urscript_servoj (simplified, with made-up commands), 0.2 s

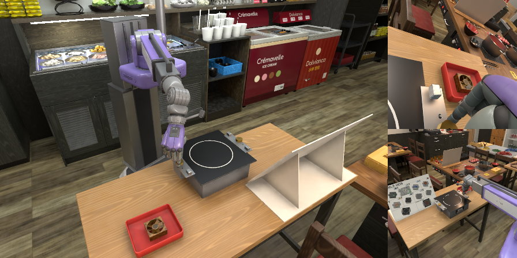R joints 26 83 102 -20 -52 36, 646 -333 112, 0 2 -100, 59 -81 -2, 5, tips 15 30 121, 15 66 123, 7 33 70, -8 29 64, -17 31 56. Torso joints 706. Base. Camera 1140 -759 668, -59 60 -54, 71 70 0
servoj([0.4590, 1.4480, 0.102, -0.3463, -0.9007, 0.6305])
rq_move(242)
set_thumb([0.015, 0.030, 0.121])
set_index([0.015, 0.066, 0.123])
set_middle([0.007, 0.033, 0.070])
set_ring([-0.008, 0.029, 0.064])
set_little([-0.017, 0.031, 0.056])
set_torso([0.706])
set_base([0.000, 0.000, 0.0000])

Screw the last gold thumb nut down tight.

servoj([0.3767, 1.4545, 0.135, -0.6050, -1.1834, 1.2316])
rq_move(255)
set_thumb([0.018, 0.040, 0.118])
set_index([0.017, 0.052, 0.120])
set_ring([-0.008, 0.029, 0.063])
set_little([-0.016, 0.031, 0.057])
set_base([0.000, 0.000, 0.0002])
